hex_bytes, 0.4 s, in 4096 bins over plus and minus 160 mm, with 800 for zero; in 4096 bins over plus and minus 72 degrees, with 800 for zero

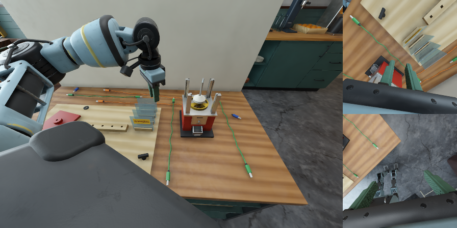R 393 115 18, -1 100 0, 85 1 -53, 110. L -66 296 393, 1 100 0, -50 0 87, 26. Base. Head 32 45. Camera 520, 0 71 70, 100 0 0

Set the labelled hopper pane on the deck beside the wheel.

800800800800800800000ACC94EBA9804801AF3C42800800800800800
